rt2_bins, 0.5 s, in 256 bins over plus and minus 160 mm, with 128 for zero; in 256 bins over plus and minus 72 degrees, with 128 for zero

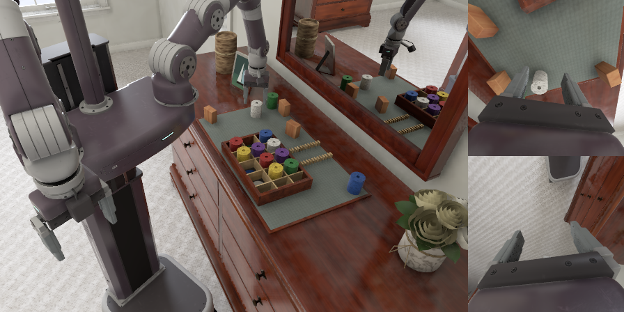R 317 -262 361, 0 0 -100, 0 100 0, 94. L 42 606 122, 1 -1 -100, -82 -58 0, 66. Base. Camera 761 -384 877, -48 58 -65, 76 65 2

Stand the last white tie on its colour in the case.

0 128 128 128 128 128 128 0 106 165 108 128 128 134 77 128 128 128
